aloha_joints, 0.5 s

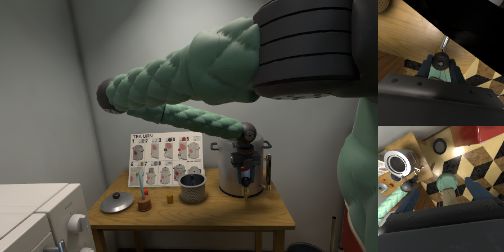R joints 119 28 -92 101 -63 96 -106, 687 1 705, 0 0 -100, 0 -100 0, 110. L joints 77 66 -108 124 67 -68 81, 563 328 134, 0 0 -100, 29 -96 0, 40. Torso joints 802. Base. Camera -262 317 595, 93 27 -25, 26 -96 -8
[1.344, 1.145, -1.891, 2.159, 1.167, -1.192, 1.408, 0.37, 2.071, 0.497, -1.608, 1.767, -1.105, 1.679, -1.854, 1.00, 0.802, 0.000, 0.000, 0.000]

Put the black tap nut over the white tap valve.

[1.325, 1.136, -1.894, 2.144, 1.152, -1.177, 1.411, 0.01, 2.071, 0.497, -1.608, 1.767, -1.105, 1.679, -1.854, 1.00, 0.802, 0.000, 0.000, 0.000]
